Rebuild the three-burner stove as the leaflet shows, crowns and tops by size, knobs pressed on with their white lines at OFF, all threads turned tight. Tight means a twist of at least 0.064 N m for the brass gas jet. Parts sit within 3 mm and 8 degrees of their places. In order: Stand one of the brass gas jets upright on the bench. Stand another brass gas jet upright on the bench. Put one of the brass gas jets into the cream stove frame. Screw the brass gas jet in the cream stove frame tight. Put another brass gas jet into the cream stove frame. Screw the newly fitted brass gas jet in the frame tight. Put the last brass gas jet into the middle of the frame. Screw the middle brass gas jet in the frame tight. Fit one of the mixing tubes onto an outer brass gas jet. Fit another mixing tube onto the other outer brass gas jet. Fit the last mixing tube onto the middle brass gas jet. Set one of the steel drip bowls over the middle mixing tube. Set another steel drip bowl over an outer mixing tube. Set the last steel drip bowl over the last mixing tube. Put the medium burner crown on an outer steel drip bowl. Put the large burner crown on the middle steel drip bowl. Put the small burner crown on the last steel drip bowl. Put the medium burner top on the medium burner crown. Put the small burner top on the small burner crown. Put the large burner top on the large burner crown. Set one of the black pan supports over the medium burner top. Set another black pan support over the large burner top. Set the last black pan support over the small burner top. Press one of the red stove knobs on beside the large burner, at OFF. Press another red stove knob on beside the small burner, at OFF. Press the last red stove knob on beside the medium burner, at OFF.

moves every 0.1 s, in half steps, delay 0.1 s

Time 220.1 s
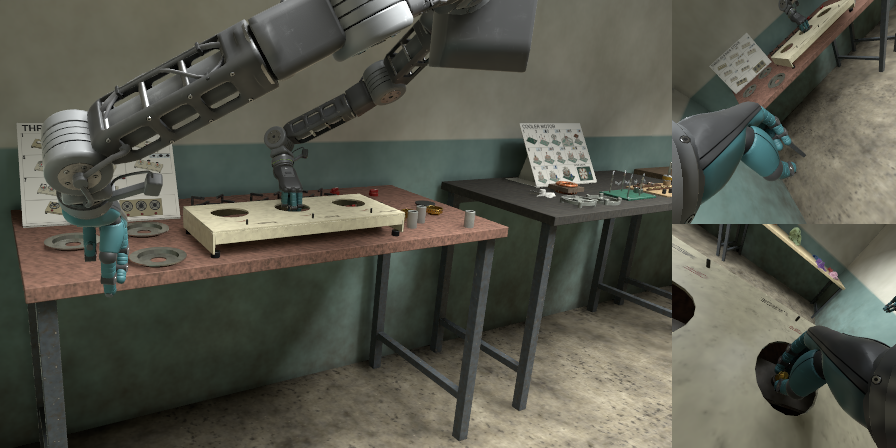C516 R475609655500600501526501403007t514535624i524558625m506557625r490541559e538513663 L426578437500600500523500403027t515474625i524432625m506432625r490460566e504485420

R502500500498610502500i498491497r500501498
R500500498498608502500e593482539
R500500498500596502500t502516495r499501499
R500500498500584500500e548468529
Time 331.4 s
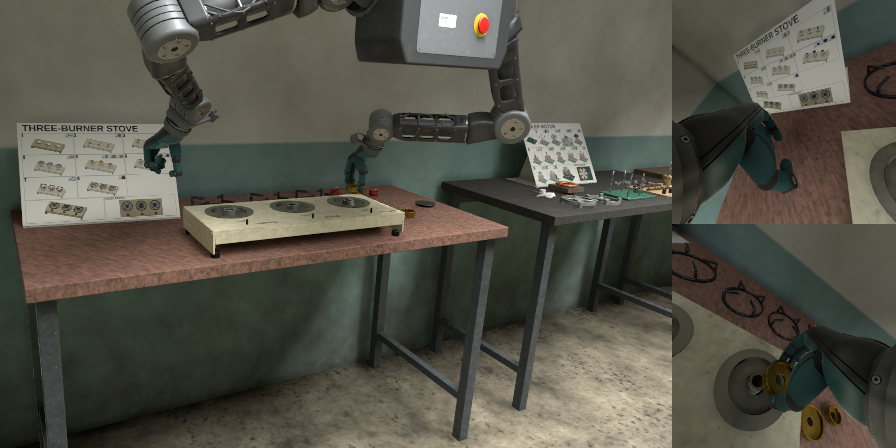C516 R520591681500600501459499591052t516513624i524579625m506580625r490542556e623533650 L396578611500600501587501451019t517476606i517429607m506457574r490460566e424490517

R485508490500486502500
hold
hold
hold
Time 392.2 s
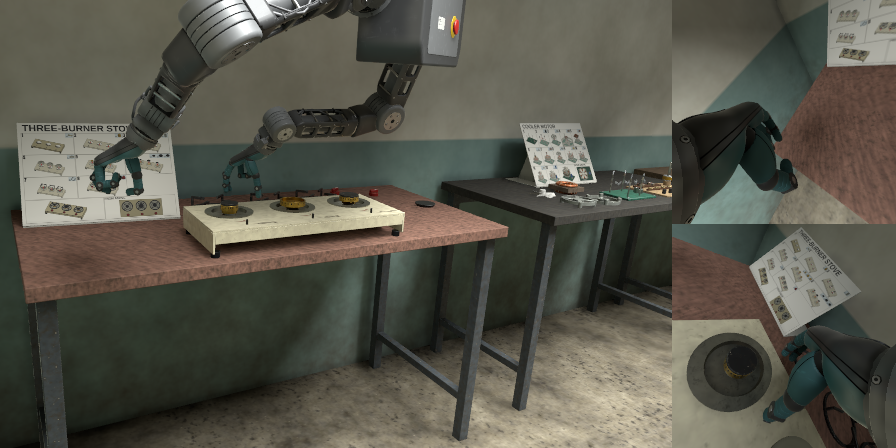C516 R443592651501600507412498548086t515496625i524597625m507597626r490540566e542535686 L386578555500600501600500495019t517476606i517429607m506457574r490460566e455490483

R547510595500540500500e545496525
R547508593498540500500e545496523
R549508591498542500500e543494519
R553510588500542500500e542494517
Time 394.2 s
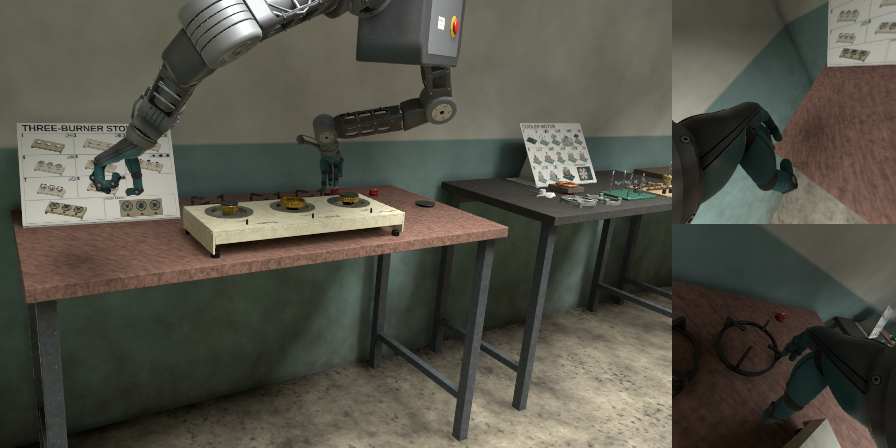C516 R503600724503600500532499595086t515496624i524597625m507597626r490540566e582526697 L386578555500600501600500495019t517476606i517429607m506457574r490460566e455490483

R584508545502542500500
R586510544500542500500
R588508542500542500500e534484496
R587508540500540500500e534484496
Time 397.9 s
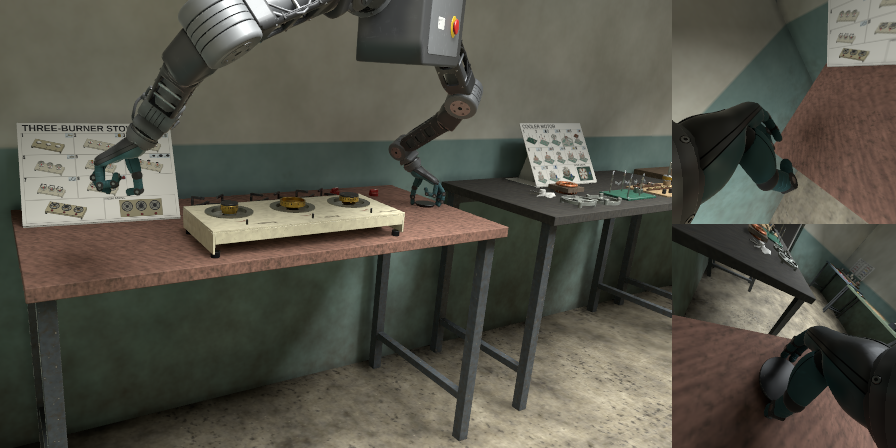C516 R590618760500600501600500498074t515503624i524589625m506594625r490540566e599521692 L387578555500600501600500495019t517476606i517429607m506457574r490460566e455490483

Rt500499500i500495500
Rt500499500i499500500
Rm500495500
Rm500495501
Rm500495501
Rm500495501
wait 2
Rm500495500
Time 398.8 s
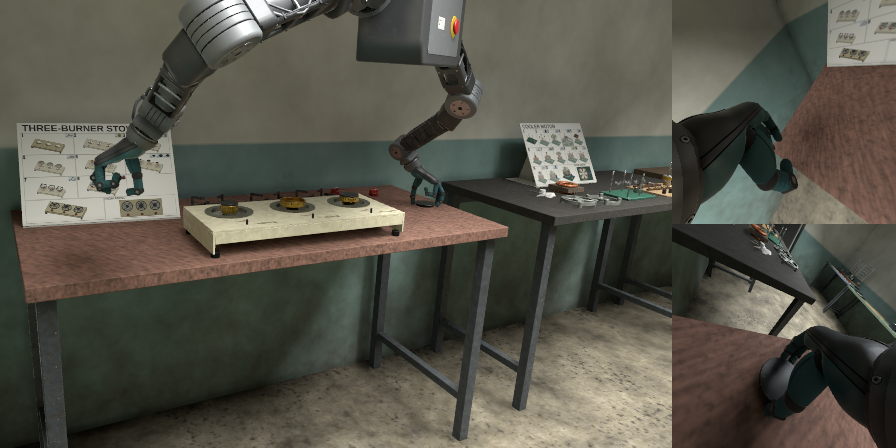C516 R590618760501600501600499499071t515502624i523588625m506589625r490540566e599521692 L387578555500600501600500495019t517476606i517429607m506457574r490460566e455490483

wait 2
Rt500505500i500498500m500498500
Rt500513500i500494500m500494499r500500498
Rt501520500i500491500m500491499r500500497
Rt501519500i500490500m500490499
R498502496t501520499i499489500m500488499r500500497
R493490493500498502500r500500497
R486478486500494500500
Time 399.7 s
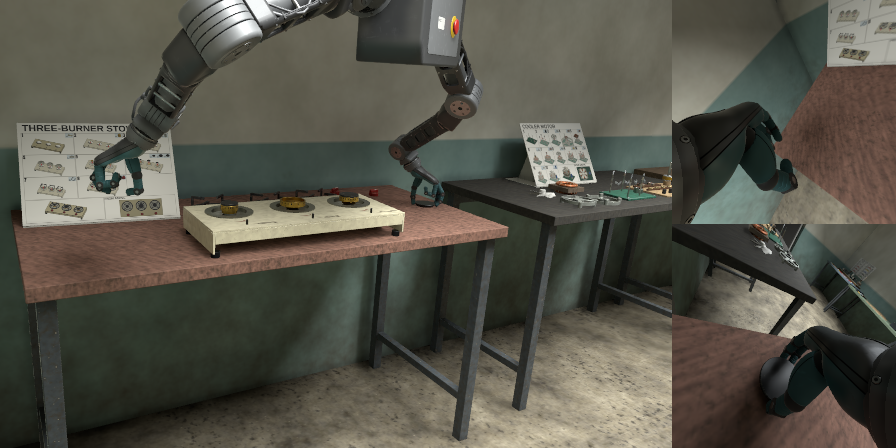C516 R590618760500600501600500499067t515505625i524587625m506588625r490540563e599521692 L387578555500600501600500495019t517476606i517429607m506457574r490460566e455490483

R466476468500482500500m500489499r500500497
R448484452500470500500
R432494437500462500500e529492476
R428498436500460500500r500501498e522492481
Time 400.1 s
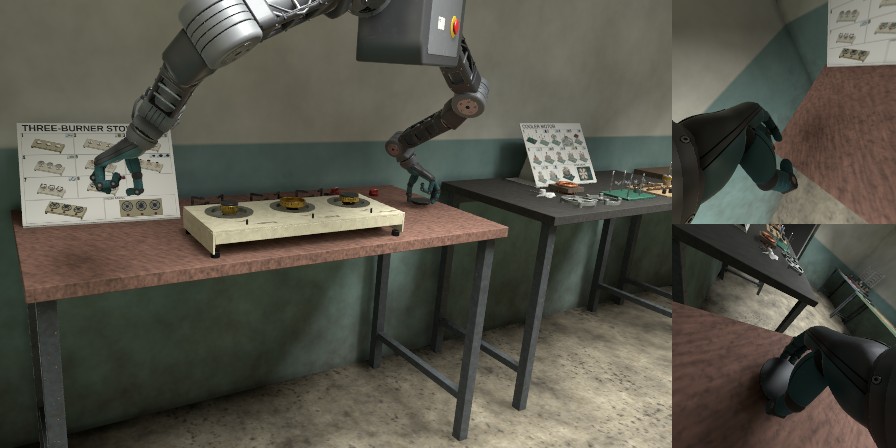C516 R584615754500600501599500510067t515505625i524586625m506587625r490541559e604520688 L387578555500600501600500495019t517476606i517429607m506457574r490460566e455490483

R428498438500458500500e516494486
R428498436500458500500e511496487
R428498434500460500500r500501498e507498491
R430498438500460500500e504500496
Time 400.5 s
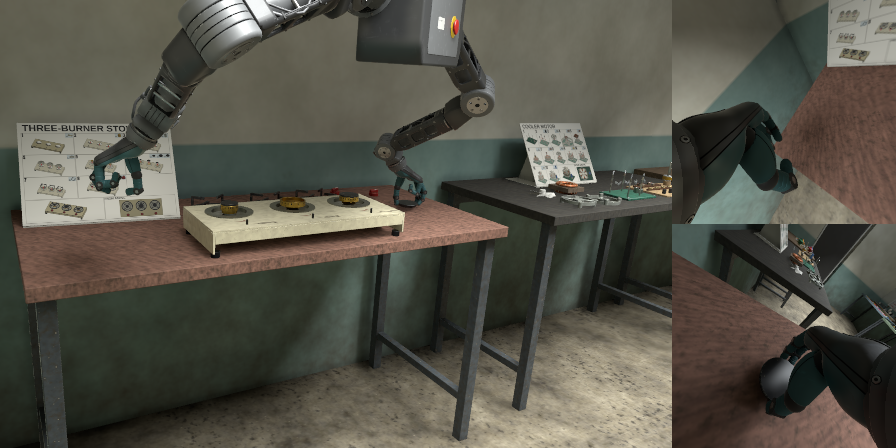C516 R569615741500600501593500538067t515505625i524586626m506587625r490542557e607518685 L386578555500600501600500495019t517476606i517429607m506457574r490460566e455490483

R437500445500464500500e500502498
R448500456498472500500
R469498473498484502500
hold
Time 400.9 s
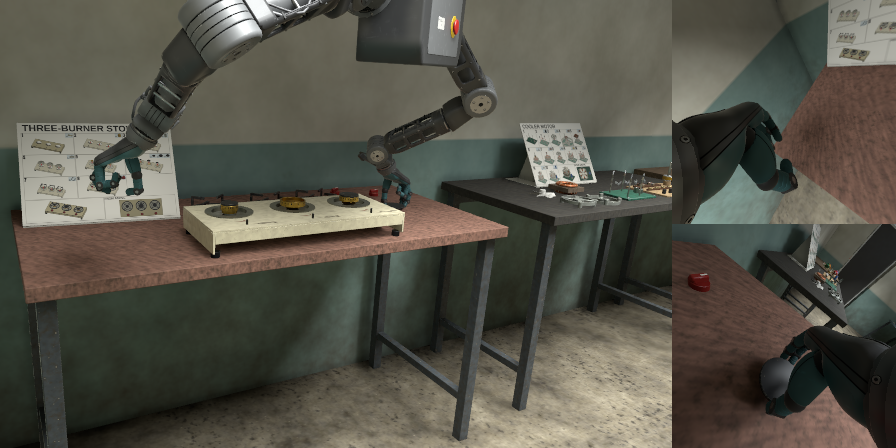C516 R557615730500600501581499559067t515505625i524586626m506587625r490542556e607519684 L387578555500600500600500495019t517476606i517429607m506457574r490460566e455490483

hold
R500498502500500500500
hold
R500482500500498500500
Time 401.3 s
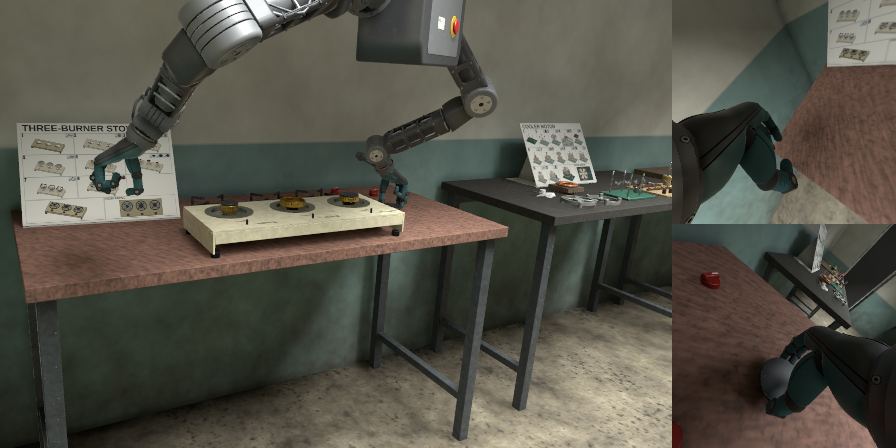C516 R555615728499600501579500561067t515505625i524586626m506587625r490542556e607519684 L386578555500600501600500495019t517476606i517429607m506457574r490460566e455490483

R502456500500494500500
R500424498500490500500
R493400495500486500500e539446520
R482396484500480500500e535446524
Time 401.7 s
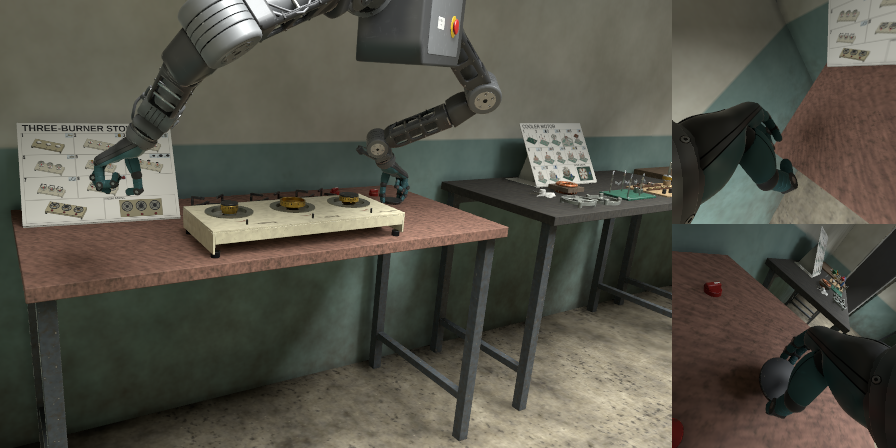C516 R555607728499600501577500564067t515505625i524586626m506587625r490542556e611515684 L387578555500600501600500495019t517476606i517429607m506457574r490460566e455490483

R468412471500474500500e523456523
R453438457500470498500e506478519
R437462445500464500500e490494521
R426480436500460500500e477512523
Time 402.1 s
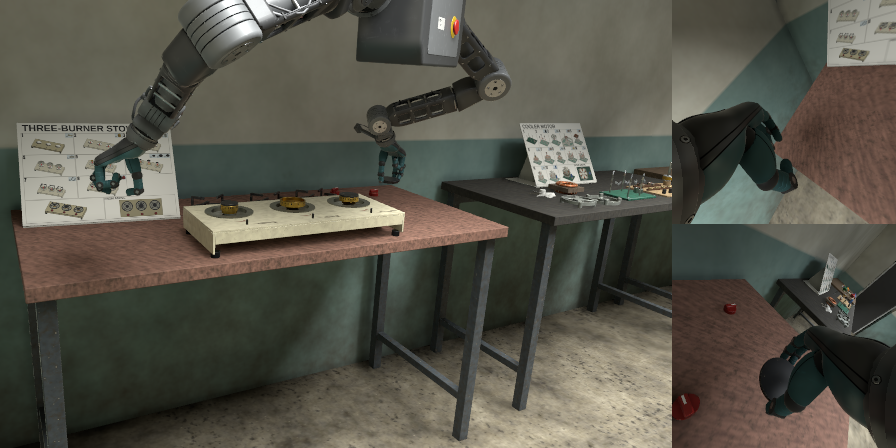C516 R550590723499600501565500576067t515505625i524586626m506587625r490542556e616506689 L387578555500600501600500495019t517476606i517429607m506457574r490460566e455490483

R419492429500460500500e466526518
R414498423500460500500e457538513
R412500422498460500500
R414500421498458500500
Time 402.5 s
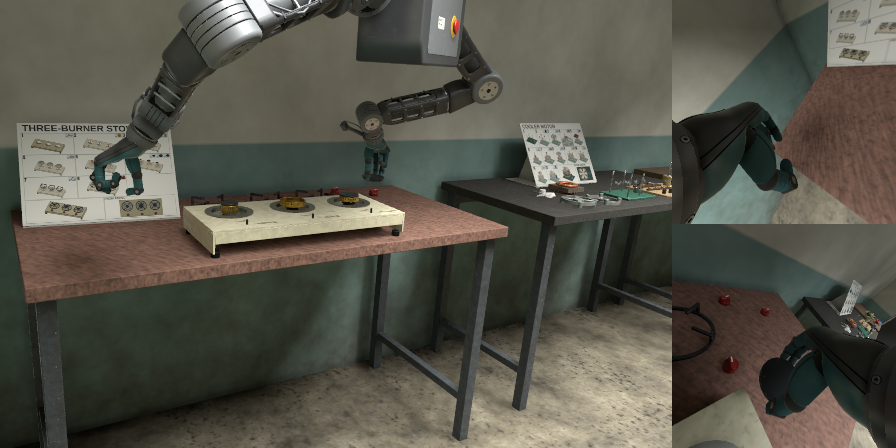C516 R534587709500600501542499591067t515505625i524586626m506587625r490542556e610511692 L386578555499600501600501495019t517476606i517429607m506457574r490460566e455490483

R414498423500458500500
R412500424500458500500
R412498424498460500500e442548489
R412498422498460500500e440544489
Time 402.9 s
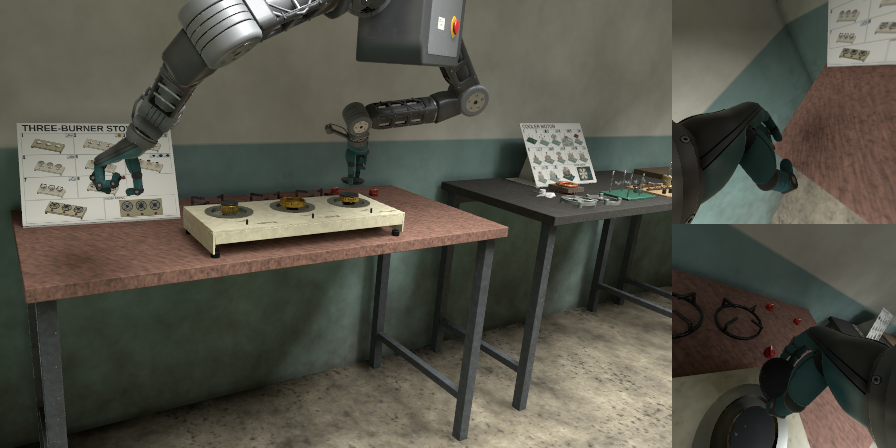C516 R517588693500600502514498599067t515505625i524586626m506587625r490542556e600521691 L387578555500600500600501495019t517476606i517429607m506457574r490460566e455490483

R414498421500460502500e438542485
R414500421500458502500e437540481
R414498423498458500500e435538481
R412498424498458500500e433534480
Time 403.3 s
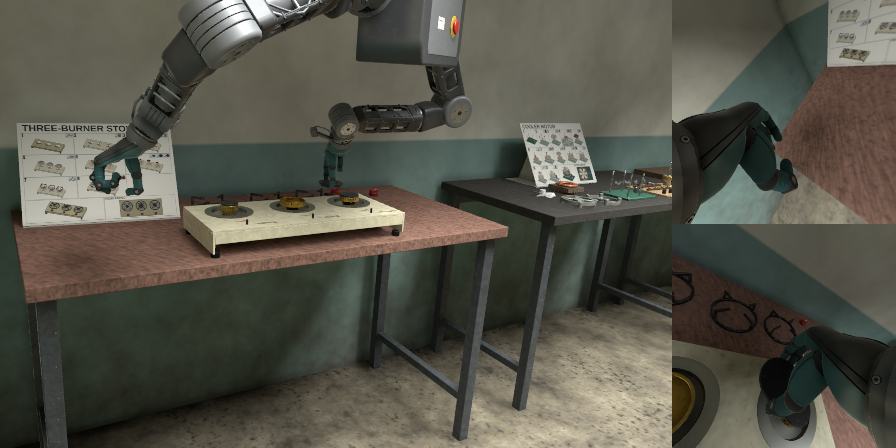C516 R500588677500600502486498599067t515505625i524586626m506587625r490542556e587530688 L386578555499600500600501495019t517476606i517429607m506457574r490460566e455490483

R412498424498460500500e431530478
R417500425500460500500e433524480
R424504432500460500500e438520485
R444508450500462502500
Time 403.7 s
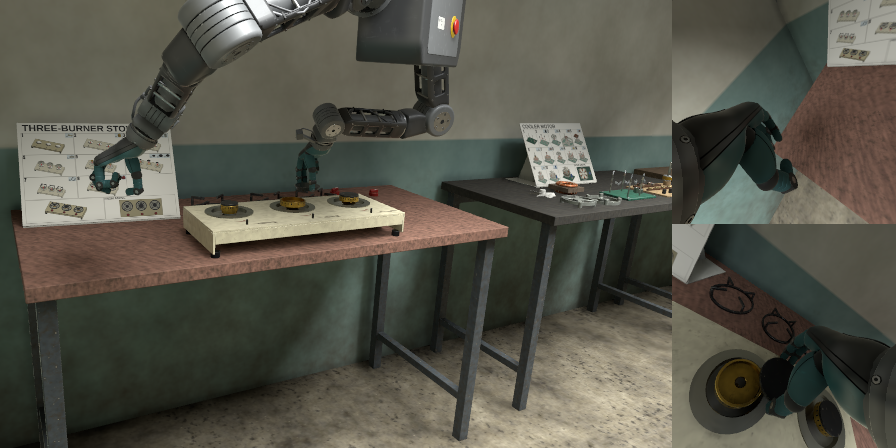C516 R483588662500600501459499591067t515505625i524586626m506587625r490542556e573536683 L386578555499600500600501495019t517476606i517429607m506457574r490460566e455490483

R471514473498466500500
R493514493498474500500
hold
R500500500
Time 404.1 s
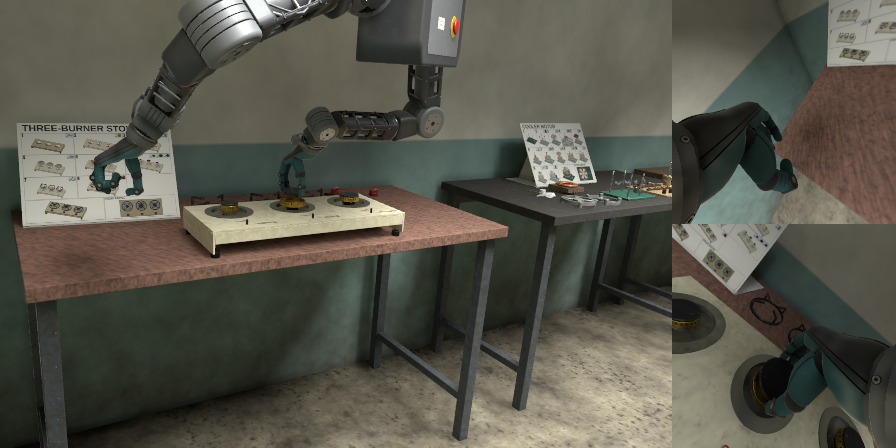C516 R475591655500600501439499579067t515505625i524586626m506587625r490542556e568537684 L387578555500600501600500495019t517476606i517429607m506457574r490460566e455490483

hold
hold
R498512500504500500500
R498524500506500499500
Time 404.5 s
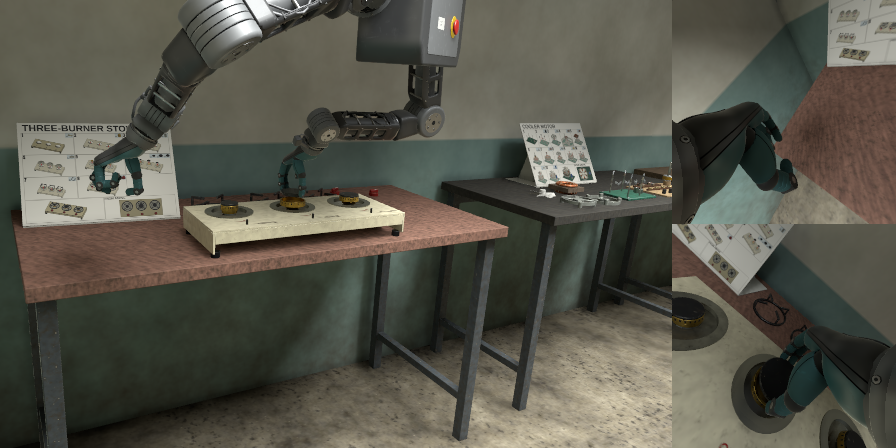C516 R475591655500600501437499578067t515505625i524586626m506587625r490542556e568537684 L387578555500600501600500495019t517476606i517429607m506457574r490460566e455490483

R498528500
R500518502502500502500
R500510502
hold
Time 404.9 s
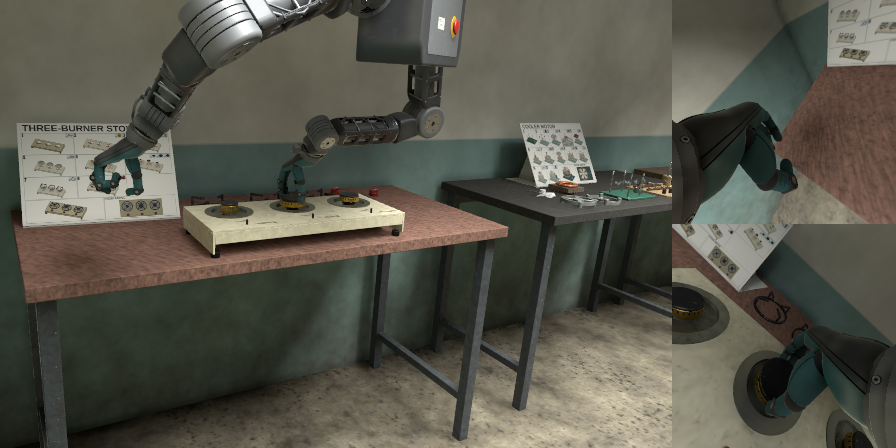C516 R475596655499600504437497578067t515505625i524586626m506587625r490542556e568537683 L387578555500600501600500495019t517476606i517429607m506457574r490460566e455490483

hold
hold
R500500500
R500502500t500515500i499493500m500493499r500501500
Rt500505500i500498500m500498500r500501500
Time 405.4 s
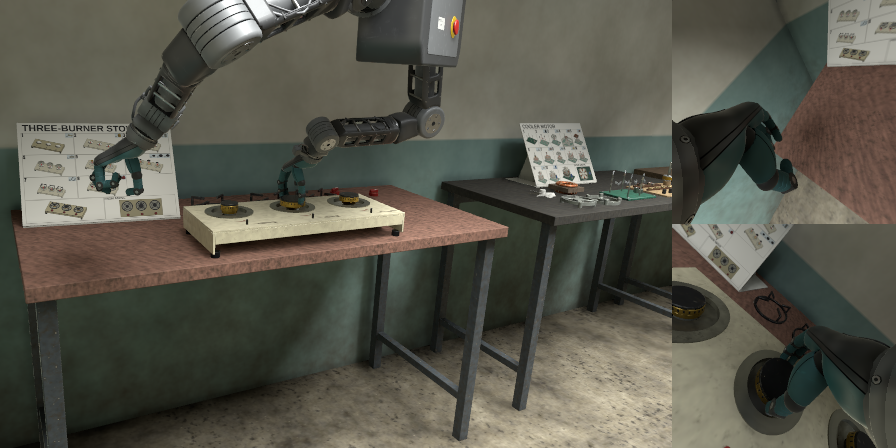C516 R475596655499600504437497578067t515504624i524586626m506587625r490542556e568537683 L387578555500600501600500495019t517476606i517429607m506457574r490460566e455490483

Rt500499500i500501500m500501500r500499500
Rt500497500i500503500m500503500r500499500
Rt500495500i500505500m500505500
Rt500495500i500507500m500507500r500499504
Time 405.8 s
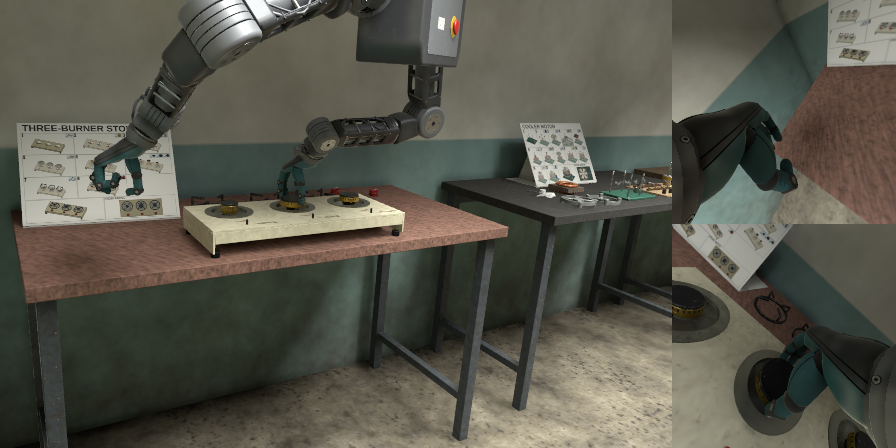C516 R475596655499600504437497578072t515502624i524588626m506589625r490542556e568537683 L386578555500600501600500495019t517476606i517429607m506457574r490460566e455490483

Rt500498500m500505500r500498507
Ri500503500r500499508
R500498500t500498500i500504500m500503500r500499506
R500488500t500498500i500503500r500500504
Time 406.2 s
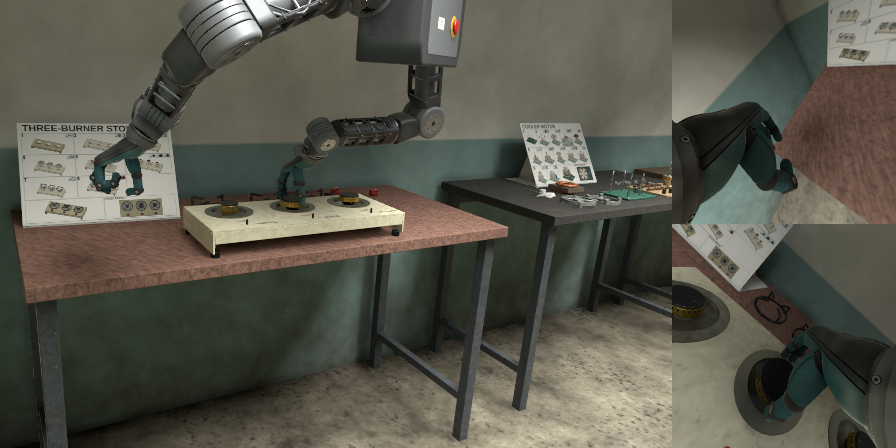C516 R475596655499600504437496578081t515498624i524594626m506594625r490540563e568537683 L386578555500600501600500495019t517476606i517429607m506457574r490460566e455490483

R500476500
R500470500
R500474500
R500484500
